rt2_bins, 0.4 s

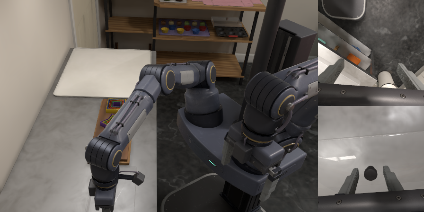R 608 93 56, 0 0 -100, 53 85 0, 50. L 372 328 291, 0 0 -100, 0 100 0, 110. Base. Camera 812 610 833, -46 -66 -60, -84 54 4

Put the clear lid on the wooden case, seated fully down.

0 128 128 128 128 128 128 220 128 128 128 128 128 128 0 128 128 128
